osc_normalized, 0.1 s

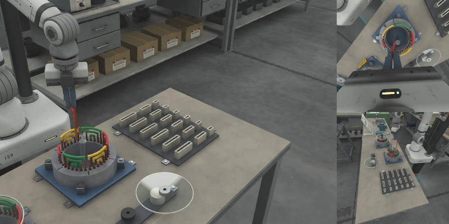R 389 96 1105, 0 -1 -100, 53 85 -1, 4. Camera 1246 -345 1675, -60 59 -54, 68 73 3

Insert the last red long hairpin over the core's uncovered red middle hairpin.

[-0.030, -0.092, -0.021, -0.007, -0.010, 0.056, 1.00]
